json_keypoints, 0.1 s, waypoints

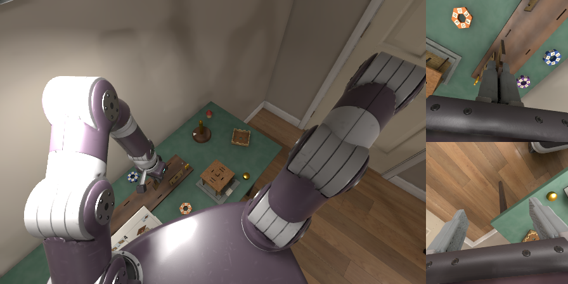R 226 -507 1050, 0 0 -100, 0 100 0, 94. L 369 70 1010, 2 0 -100, 60 80 1, 8. Base. Camera 8 -26 1751, 51 -18 -84, -34 -94 0
{"right": {"points": [226.2, -507.3, 1170.0, 225.9, -564.1, 1049.9, 225.9, -450.1, 1050.1]}, "left": {"points": [366.5, 70.9, 1129.8, 377.0, 81.3, 1009.9, 360.5, 59.3, 1009.7]}, "base": [0.0, 0.0, 0.000]}

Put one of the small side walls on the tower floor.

{"right": {"points": [225.9, -506.3, 1170.6, 225.8, -563.2, 1050.5, 225.8, -449.2, 1050.7]}, "left": {"points": [363.9, 31.0, 1170.0, 369.4, 39.0, 1050.0, 360.2, 21.3, 1050.0]}, "base": [0.3, 0.3, -0.001]}
